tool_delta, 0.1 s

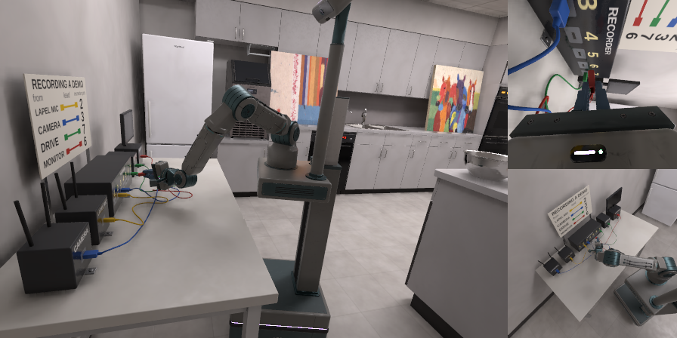R -424 377 1043, -86 15 49, -19 -98 -4, 10. Base. Camera 470, 2 29 96, 100 -8 0

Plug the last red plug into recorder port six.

R516494518499499500490 B500500500
